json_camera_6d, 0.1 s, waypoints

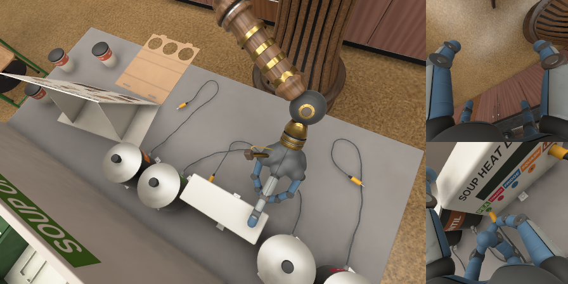R 157 160 662, -23 85 47, 48 -32 82, 95, tips 0 -141 158, 9 0 175, 0 -26 113, -10 1 175. L 907 -347 334, 18 36 91, -92 -26 28, 195, tips 0 110 179, 110 0 179, 0 -110 179, -110 0 179. Base. Camera 762, -18 -37 -91
{"right": {"position": [0.157, 0.160, 0.662], "rotation": [-0.848, -0.412, 0.332, 0.476, -0.320, 0.819], "gripper": 0.095, "thumb": [0.000, -0.141, 0.158], "index": [0.009, 0.000, 0.175], "middle": [0.000, -0.026, 0.113], "ring": [-0.010, 0.001, 0.175]}, "left": {"position": [0.907, -0.347, 0.334], "rotation": [-0.339, 0.895, -0.291, -0.924, -0.258, 0.282], "gripper": 0.195, "thumb": [0.000, 0.110, 0.179], "index": [0.110, 0.000, 0.179], "middle": [0.000, -0.110, 0.179], "ring": [-0.110, 0.000, 0.179]}, "base": [0.000, 0.000, 0.000]}

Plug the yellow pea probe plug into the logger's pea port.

{"right": {"position": [0.156, 0.163, 0.661], "rotation": [-0.842, -0.424, 0.333, 0.485, -0.326, 0.811], "gripper": 0.095, "thumb": [0.000, -0.141, 0.158], "index": [-0.007, 0.000, 0.164], "middle": [0.000, -0.026, 0.113], "ring": [0.005, 0.000, 0.165]}, "left": {"position": [0.907, -0.347, 0.335], "rotation": [-0.339, 0.894, -0.292, -0.924, -0.258, 0.283], "gripper": 0.195, "thumb": [0.000, 0.110, 0.179], "index": [0.110, 0.000, 0.179], "middle": [0.000, -0.110, 0.179], "ring": [-0.110, 0.000, 0.179]}, "base": [0.000, 0.000, 0.001]}
